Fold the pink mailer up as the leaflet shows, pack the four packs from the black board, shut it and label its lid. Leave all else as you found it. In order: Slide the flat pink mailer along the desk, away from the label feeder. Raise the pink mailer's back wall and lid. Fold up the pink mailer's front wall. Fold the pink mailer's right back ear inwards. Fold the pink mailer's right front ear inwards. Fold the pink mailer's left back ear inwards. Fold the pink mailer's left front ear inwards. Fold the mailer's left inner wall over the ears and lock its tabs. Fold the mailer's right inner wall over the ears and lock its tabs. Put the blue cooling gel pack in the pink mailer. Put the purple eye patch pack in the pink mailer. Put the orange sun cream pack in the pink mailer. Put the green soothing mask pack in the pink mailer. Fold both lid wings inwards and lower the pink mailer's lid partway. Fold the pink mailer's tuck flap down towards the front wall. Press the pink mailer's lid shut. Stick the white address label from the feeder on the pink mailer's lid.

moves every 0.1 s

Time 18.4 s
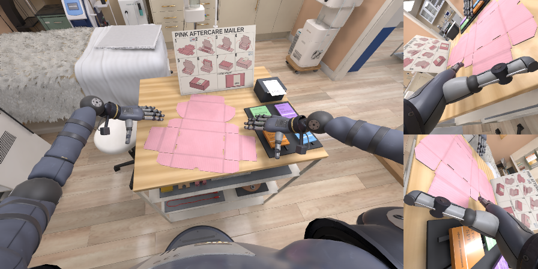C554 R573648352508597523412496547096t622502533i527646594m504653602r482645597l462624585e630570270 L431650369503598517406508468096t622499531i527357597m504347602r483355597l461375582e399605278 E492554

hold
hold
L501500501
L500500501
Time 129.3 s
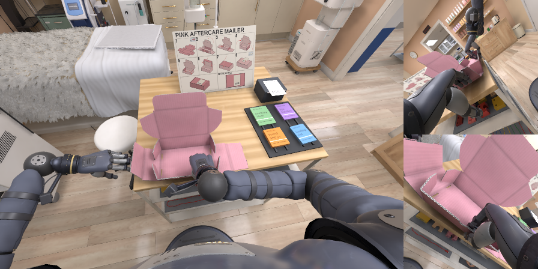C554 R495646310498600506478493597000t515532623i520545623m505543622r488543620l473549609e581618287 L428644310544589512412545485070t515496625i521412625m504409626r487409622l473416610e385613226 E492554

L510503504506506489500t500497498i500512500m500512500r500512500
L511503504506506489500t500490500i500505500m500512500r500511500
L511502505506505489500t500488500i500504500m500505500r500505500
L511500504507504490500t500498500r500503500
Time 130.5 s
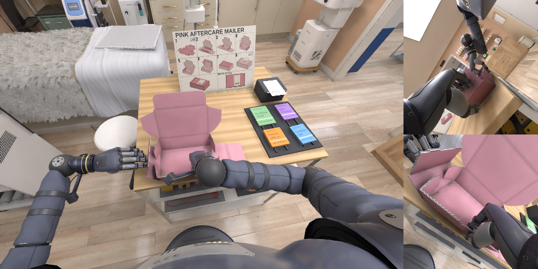C554 R495646310499600493477506597000t515532623i520545623m505543622r488543620l473549609e580617289 L443638314567568529427567514045t515483624i521425625m504421626r488422622l473420609e397623230 E492554

R500505504486500498500 L514495502507500498500i500497501m500499500
R500506504486500498500 L515495502507500498500m500502500
R500506504485500498500m501491494 L516497502507501499500i501497501
R500505503487499498500t497528488e496497506 L517499503507501501500i501497500
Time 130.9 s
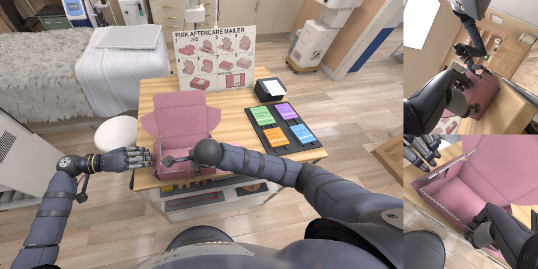C554 R495647312502596471478529593000t515532623i520544623m504543622r488543620l473549609e577617291 L450636315569562536429566522046t515484624i521423626m504422626r488422622l473420609e401625230 E492554

Re499497504 L517501503505500501500
R501504500497500500500 L517502502505499502500
L517503503507498504500
R500504500499500500500 L516505506509497506500m500501499
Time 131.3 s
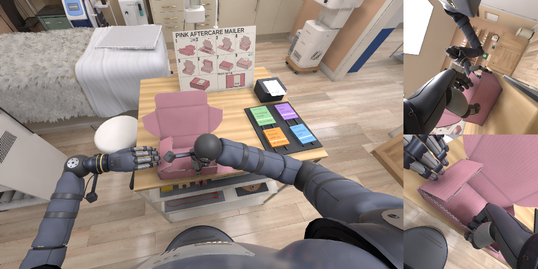C554 R495647312502595468479532592000t514531623i520544623m504543622r488543620l473549609e577616293 L455636316567561542427562527046t515484624i521424625m504422626r488422622l473420609e404627229 E492554

L515507508510496508500
L513508511511495509500i501495501
L509509511511494509500i501497501
L507511511511494509500i502502501
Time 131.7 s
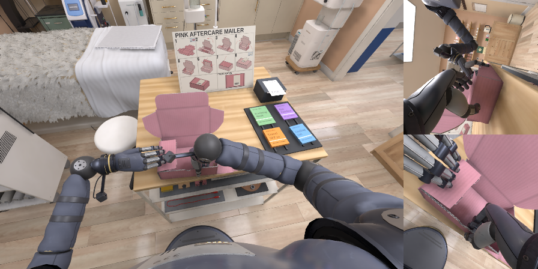C554 R495647312502595468479532592000t514531623i520544623m504543622r488543620l473549609e576616293 L459637320558559556419550531049t515484624i520416625m504423625r488422622l473420609e407628227 E492554

Rm501492495 L505514512510495509500i502505500
L502516513509495508500i502509500
L500518513508495507500i503512500
L500519512507495507500i503517500
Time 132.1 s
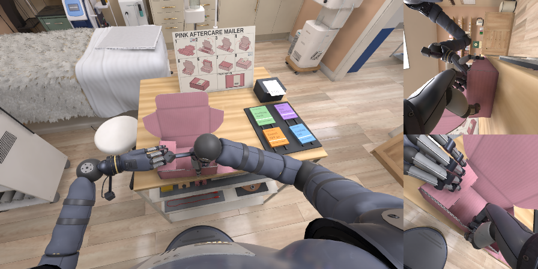C554 R495647313502595468479531593000t514531623i520544623m505543622r488543620l473549609e576616294 L461639325550553569414539533053t515484624i518409625m504422625r488422622l473420609e410630226 E492554

L499517510i504521500
Li505524500
Li505527500m501501501
Li505530499
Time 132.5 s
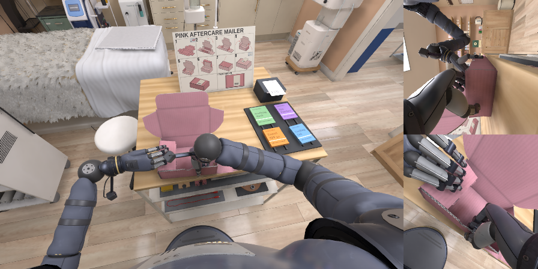C554 R495647313502595468479531593000t514531623i520545623m505543622r488543620l473549609e576616294 L461639326549552570414538533053t515484624i518409625m504422625r488422622l473420609e411630226 E492554

Li505532498
Li505534497
Li504536496
Rt499528488m501491494 Li504538495
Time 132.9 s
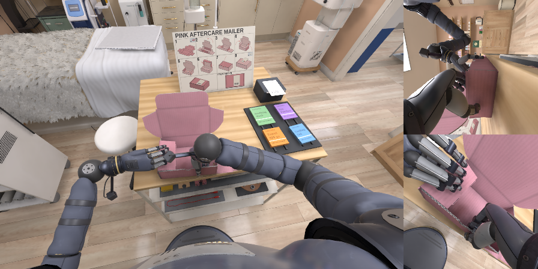C554 R495647313502595468479531593000t514531623i520545623m505544622r488543620l473549609e576616294 L461639326550551570414538533052t515484624i518411625m504423626r488422622l473420609e411630226 E492554

Li503539494
R497504500 Li503539493
hold
Li503538492
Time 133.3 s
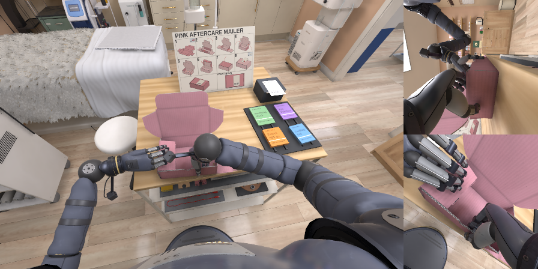C554 R495647313502595468479531593000t514532623i520545624m504544622r488543620l473549609e576616294 L462639325550551570414539533051t515484624i519413625m504423626r488422622l473420609e411630227 E492554

Li503538492
Li502538492
Li502538492
L494516508
L494513508i502538491
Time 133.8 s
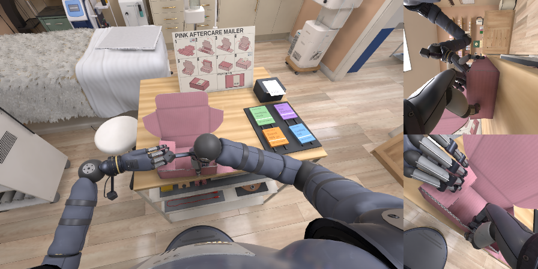C554 R495647313502595468479531593000t514532623i520545624m504544622r488543620l473549609e576616294 L462639326550551570414539533050t515484624i520414625m504423626r488422622l473420609e411630227 E492554

L494510508i501538491
L493508508
L493506507
L493504506t500496499i500511499m500502499r500504500l500504500
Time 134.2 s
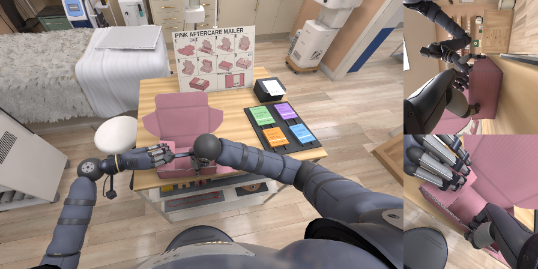C554 R494647313502595468478531592000t515532623i520545624m504544622r488543620l473549609e576616293 L462637326549552570413538532047t516484624i523421625m504423626r488422622l473420609e411630226 E492554

L493505505t500492499i498503500m500503499
L494505504i498501500
hold
Rt500528488m501492495 Lt500497500i500506500m500502500r500502500l500502500
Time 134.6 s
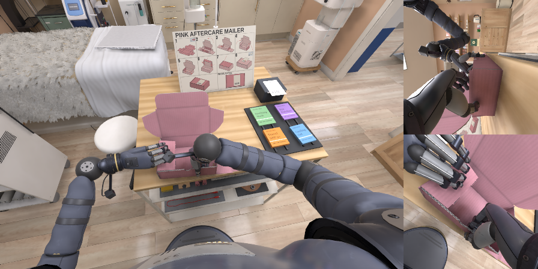C554 R495647312502595468478532592000t515532623i520545624m504543622r488543620l473549609e576616293 L461637326547554570412535531042t516478624i521416625m504426625r488426622l473424609e411630226 E492554

Lt499500500i500506500m500501500
L497503502498501499500i500505500
L496501502494504495500t500501500l500501500
R500504499 L495500501491507493500t500501500i501505500
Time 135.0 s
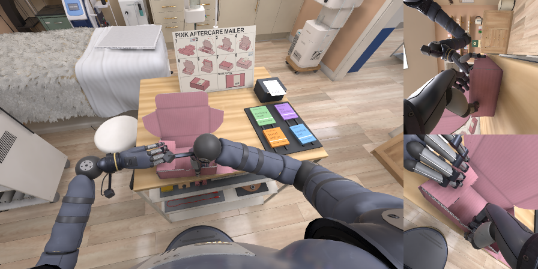C554 R495647312502595468478532592000t515532623i520545624m504544622r488543620l473549609e576616293 L461637326550555567414539532043t515479624i520417625m504427625r488428622l473425609e410629228 E492554

L495499500490508492500t500501500
L496499500490508491500i501503500
L497499500491507491500t501500500
L498498500491507491500m500499500
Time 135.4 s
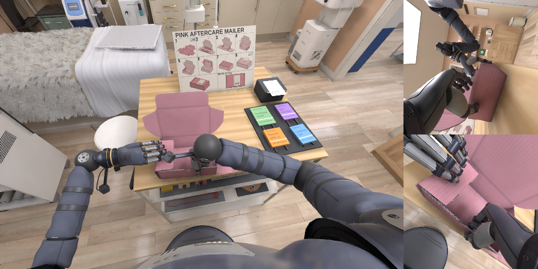C554 R495647312502595468478532592000t515532623i520545624m504543622r488543620l473549609e576616292 L460636325564556553424554535043t514481624i521420625m504427625r488428622l473426609e408629234 E492554

L498498499490508491500t501500500
L498498499490508491500
L498499500491507491500
L499499500493505493500
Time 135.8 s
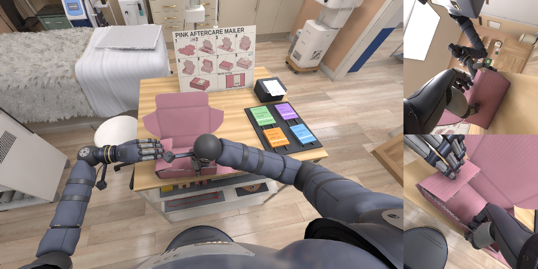C554 R495647312502595468478532592000t515532623i520545624m504543622r488543620l473549609e577616292 L459635324576553537436569534045t514483624i521420625m504426625r488428622l473426609e408628240 E492554

L500499500497503497500
Lt501501500i500502500m500497500r500494500l500494500
hold
Li500502500r500496500
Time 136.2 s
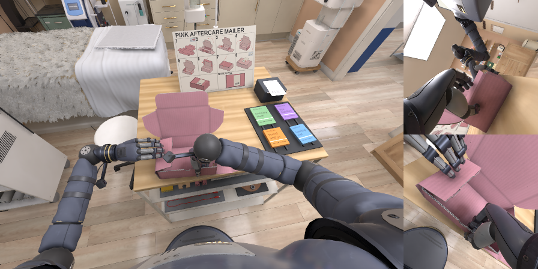C554 R495647312502595468478532592000t515531623i520545624m504543622r488543620l473549609e576616292 L459635324579552534439571534047t514485624i521422625m504423625r488423622l473421609e408628242 E492554

Lt501499501
hold
L501502501
hold
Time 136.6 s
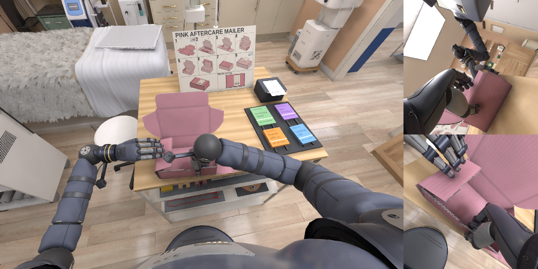C554 R495647312502595468478532592000t515531623i520545624m504543622r488543620l473549609e576616293 L459635324578552534438571534047t515484625i521423625m504423625r488422622l473420609e408628242 E492554

Lt501499500
Lt501499500
hold
R500504499500499500500
R500503498502499500500
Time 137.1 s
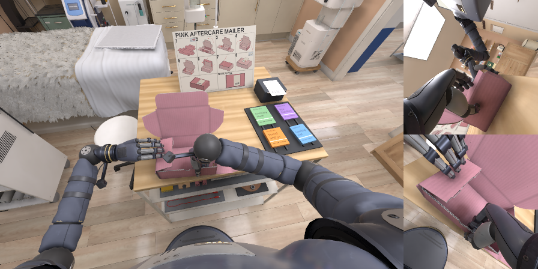C554 R495647312502595468478531592000t515531623i520545624m504543622r488543620l473549609e577616293 L459635324578552534438571534046t515484625i521423625m504423625r488422622l473420609e408628242 E492554

R500503497505500500500
R500503496506500500500 Lt501499499
R500503496505500501500
R500504497501499500500
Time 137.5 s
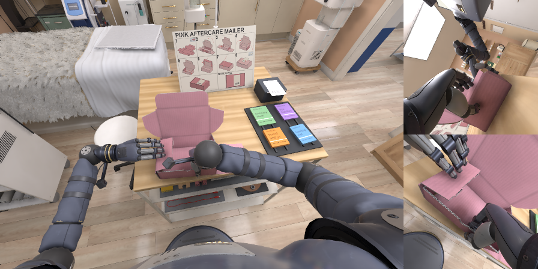C554 R495647312502597476478524595000t515532623i520545624m504543622r488543620l473549609e577616291 L459635324578552534438571534046t515484624i521423625m504423625r488422622l473420609e408628242 E492554

R500504499497499500500 Lt501499500
R500504500495500499500
R500504500495500499500
hold
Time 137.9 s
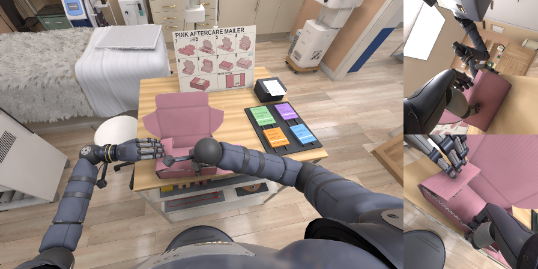C554 R495647312502596472478528594000t515532623i520545624m504543622r488543620l473549609e577616292 L459635324579552534438571534046t515484624i521423625m504423625r488422622l473420609e408628242 E492554

hold
R500503498501500500500 L502500500501499501500
R500503497503500500500 L504500500501499502500
Rt499529488m501493496
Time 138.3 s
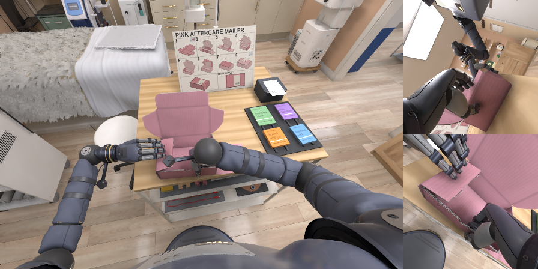C554 R495647312502596474479526594000t515532623i520545624m504543622r488543620l473549609e577616292 L460635324577553535437570534046t515484624i521423625m504423625r488422622l473420609e408628241 E492554

Lt501499501
hold
Rm501494497
hold
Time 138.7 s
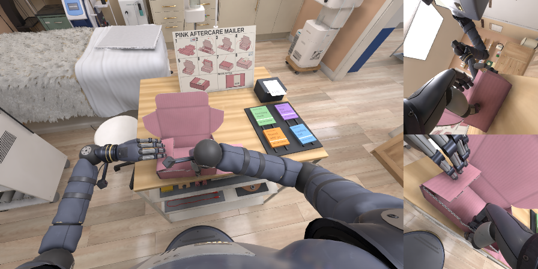C554 R495647312502597474479526594000t515532623i520545624m504544622r488543620l473549609e577616292 L460635324577553535437570534046t515484625i521423625m504423625r488422622l473420609e408628241 E492554

L501501500502499501500t501499500
Rm501492495 L502502501505497505500
L504503501508494509500
L504504501509493510500
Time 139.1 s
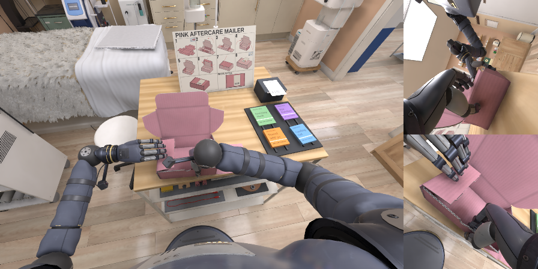C554 R495647312502597474479526594000t515532623i520545624m504543622r488543620l473549609e577616292 L461636324572556542430563535046t516483625i521422625m504423625r488422622l473420609e408628239 E492554

Rm501494496 L504504501510493510500t500500499
L504506502510493510500
L504507503510493510500t499500499
Rm501492495 L503510504509494508500t499500500
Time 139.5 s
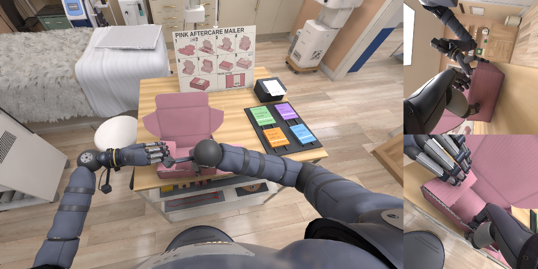C554 R495647312502597474479525594000t515532623i520546624m505544623r488543620l473549609e577616292 L462638325558558558419546536046t516483624i521421625m504423625r488422622l473420609e409629233 E492554

L502512504508495507500i500502500
L502514505508495506500
Rt499528488i499488495m501494497 L502515506507495505500i501505500
L501512505504497504500t499500500i502508500
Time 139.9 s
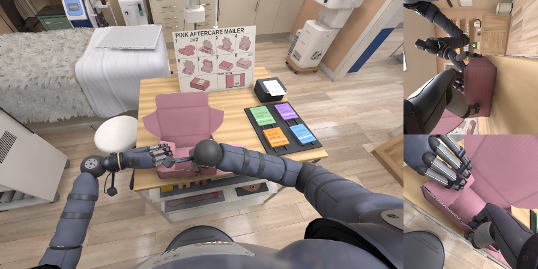C554 R495647312502597475479525594000t515533623i520546624m504544623r488543620l473549609e577616292 L462641327550554568414536535050t515484624i518415625m504423625r488422622l473420609e411630229 E492554

Li502511500
R499504499499499500500i498490495m500490493 L499509503i504513500
Li504514500
Rt499518493i500493497m500493495 Li504516500
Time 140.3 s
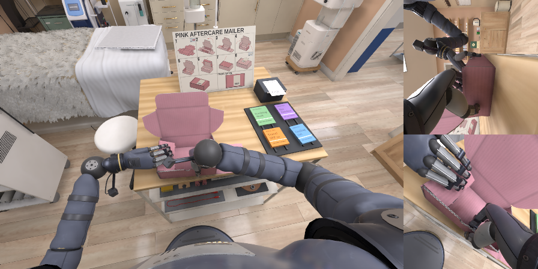C554 R495647312502597475478525594000t515533623i518547624m505545623r488543620l473549609e577616292 L462641327549553569413535535050t515484624i518415625m504423625r488422622l473420609e411630229 E492554

Rt500504499i502497499m500498499 Li504517500
Rt501499500i502500500m501501500r500501500l500501500 Lt500500501i504518500
Rt500497500i501502501m501503501r500503500l500503500 Li504519499
R499503499t500497500i501503501m501504501r500504500l500504500 Li504520499
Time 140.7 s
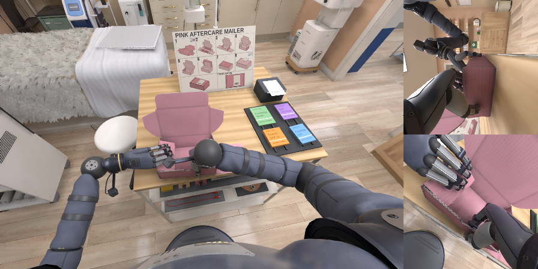C554 R495647312502597474478525594002t515531623i521549625m505546623r488544620l473550609e577616292 L462641327549553569413536535050t515485625i519417626m504423625r488422622l473420609e411630229 E492554

Rt500495500i501506500m501508501r500508501l500506500 L499510504t500498500i504521498
Rt500488501i501521499m501523503r499523503l500518500
Rt500481501i502533497m500524501r499526502l500526500 Li503522497
Rt500476501i499528499m499528501r500525501l500524501 Li503522497
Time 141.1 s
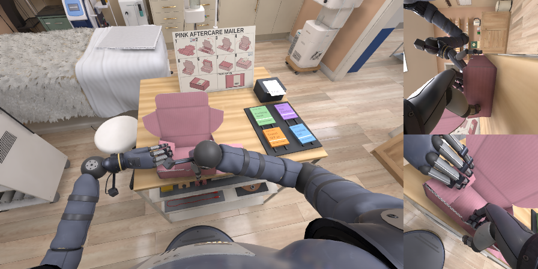C554 R495647311502597474478526594034t515519624i522570625m506567626r488566622l472568610e577617292 L462640328549553569413536535050t515485625i520418626m504423625r488422622l473420609e411630229 E492554

Rt500474500i499526500m498526500r500524500l500524498 Lt500497499i503523497
Rt500477499i499527500m498530500r500528499l500521495
Ri499525498m499529499r500524500l501516494 Lt499496499i502524496
Ri499521496m499527498r500516499l500510496 Lt499495499
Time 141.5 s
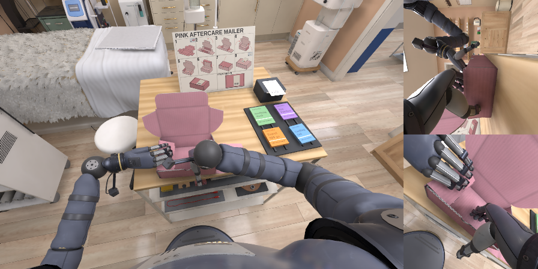C554 R494646312502597475478525594093t515489623i521602625m504593625r488600623l472597606e576616293 L462640328549552569413536534050t516486624i521420626m504423625r488422622l473420609e411630230 E492554

Ri499510496m499525497r500507499l500505498 Lt499494500i502524496
Ri500500501m499524497r500503499l500503498
Ri501495502m500524496l500503498 Lt499493499i502524495
Rm500522496 Li502525495
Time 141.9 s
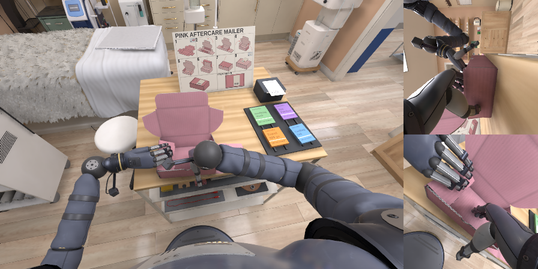C554 R494646312502597476478524595096t515488623i521607623m503604625r488607622l473601604e576616293 L462640328549552570413536534050t515486625i521420626m504423625r488422622l473420609e411630230 E492554

Rm500521496 Lt499492499
hold
Rm500515497 Lt499491500i501525495
Rm501513497
Rm501511498 Lt499490499i501526494
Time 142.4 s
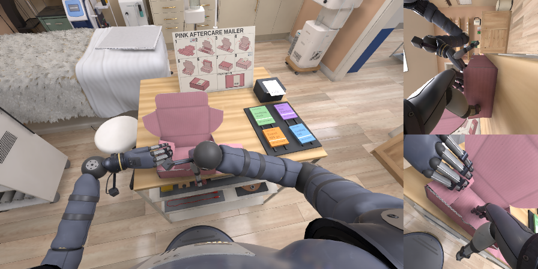C554 R494646312501597477478523595096t515488623i521606624m503611624r488607622l473602604e576616293 L462640328549552570413536534049t515486625i521421625m504423625r488422622l473420609e411630230 E492554

Rm501510498
Rm501509499 Lt498489499
Rm501508499 Li501527494
Rm501508499
Rm501507499 Lt499488499
Rm501506499 Lt499488498
Rm501505500 Lt499487498i500528493
hold
Rm501504500 Li500529493
Lt499487498
Rm501503500 Lt499486498
hold
Rm501502500
Lt499485498i501530492
Rm501501501
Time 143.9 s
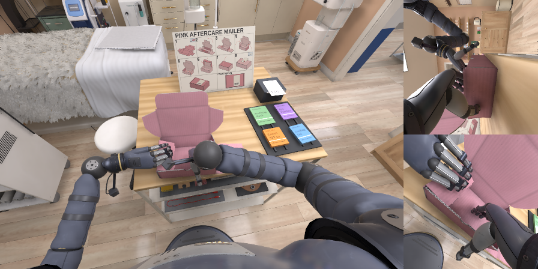C554 R494646312501597477478523595096t515488623i521606624m504609625r488607622l473602603e576616293 L462640328549552569413536534048t515485624i521421625m504423625r488422622l473420609e411630229 E492554

hold
Rm501500501 Li500531492
Lt499484498
Rm501499501
hold
Lt500484498
Rm501498501 Lt500483498i501531492
Rm501498502
hold
Rm501498502 Lt500483497
Rm501497501
R500505500 Lt500482497
R500496499
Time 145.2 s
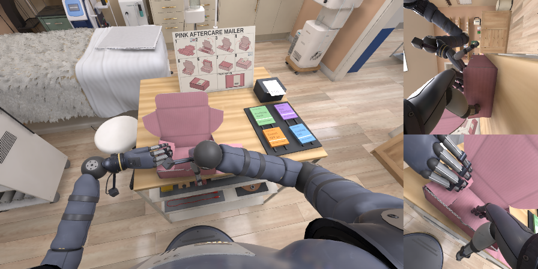C554 R495645312502597477478523595096t515488623i521606624m505608625r488607622l473603603e576616293 L462640328549553569413536534048t515485624i521421625m504423625r488422622l473420609e411630229 E492554

R501483499497500501500
R505470502499501504500m500499500
R512466506500503509500m499501499 Lt500482497
R522472513501505517500 Li500532491
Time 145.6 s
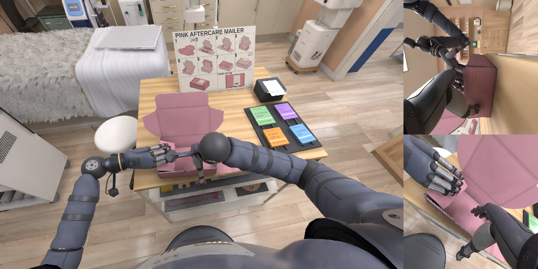C554 R496636311497597476478523595096t515488623i521606624m505605626r488607622l473603603e579614294 L463640328549553569413536534048t515484624i521421625m504423625r488422622l473420609e412630229 E492554

R530481519502507524500e563488470
R535489521503508526500 Lt500482497
R536496522503509526500
R536504522503509526500
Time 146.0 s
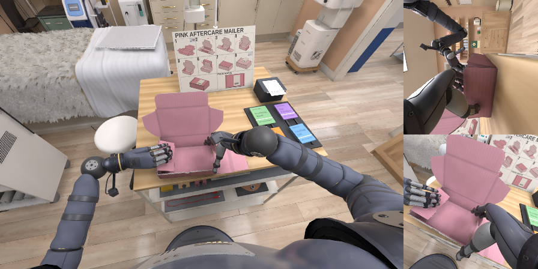C554 R510628319458589483483510598096t515488623i521606624m504606625r488607622l473603603e606608276 L462640328549553569413536534048t515484624i521421625m504423625r488422622l473420609e411630229 E492554

R536510523504508527500
R535516522504508527500 Lt500481497
R529523519504508525500
R515532513503507520500
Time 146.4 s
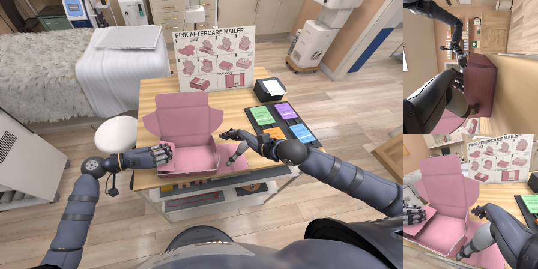C554 R522632327430571494491500600096t515488623i521606624m504606625r488607622l473603603e623595257 L462640328549553569413536534048t515484624i521421625m504423625r488422622l473420609e411630229 E492554

R502533507502505514500
R497521503501503507500
R498508502
hold
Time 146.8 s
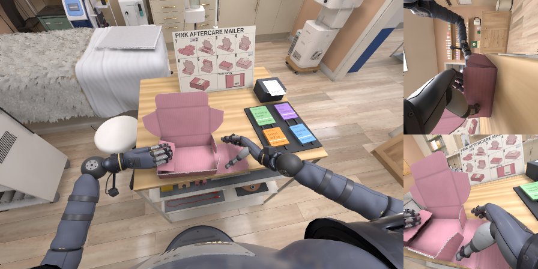C554 R524641329418557500498496600096t515488623i521606624m504606625r488607622l473603603e621600252 L462640328549553569413536534048t515484624i521421625m504423625r488422622l473420609e411630229 E492554

hold
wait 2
R498501503 Lt500480496
R498502504
hold
